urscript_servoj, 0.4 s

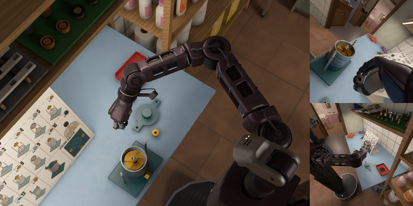R joints 93 33 -99 90 119 -55 -48, 494 -14 175, 0 0 -100, -8 100 0, 19, tips 12 22 104, 20 53 105, 5 54 105, -9 36 47, -18 35 43. Torso joints 685. Base. Camera 160 277 1305, 24 -33 -91, -81 -59 1
servoj([1.6165, 0.5806, -1.7199, 1.5644, 2.0779, -0.9634, -0.8440])
rq_move(195)
set_thumb([0.012, 0.022, 0.104])
set_index([0.020, 0.053, 0.105])
set_middle([0.005, 0.054, 0.105])
set_ring([-0.009, 0.036, 0.047])
set_little([-0.018, 0.035, 0.043])
set_torso([0.685])
set_base([0.000, 0.000, 0.0000])

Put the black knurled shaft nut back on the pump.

servoj([1.6141, 0.4972, -1.6389, 1.5656, 2.1571, -1.1498, -1.0355])
rq_move(242)
set_thumb([0.014, 0.034, 0.101])
set_index([0.019, 0.046, 0.103])
set_middle([0.005, 0.049, 0.103])
set_ring([-0.009, 0.035, 0.048])
set_base([0.000, 0.000, 0.0001])
